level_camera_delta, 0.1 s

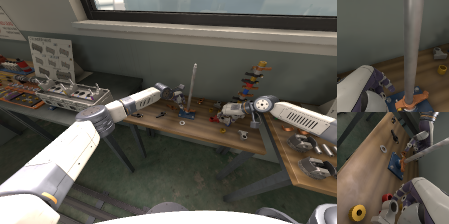R 333 507 431, 12 97 23, -89 0 45, 33, tips 15 13 124, 15 78 126, 6 45 63, -10 43 56, -22 42 51. L 100 504 552, 48 87 -14, -28 0 -96, 24, tips 15 -20 125, 15 -74 125, 6 -43 74, -10 -40 66, -21 -40 59. Base. Head -4 46. Camera 583, 0 72 69, 100 0 0

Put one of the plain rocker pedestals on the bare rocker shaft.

R468503500500471500485t501520497i502480497m500500500r500499500l501499500 L500500500500500500501t500500500i500501500m500500500l500500500 B500500500 E500500
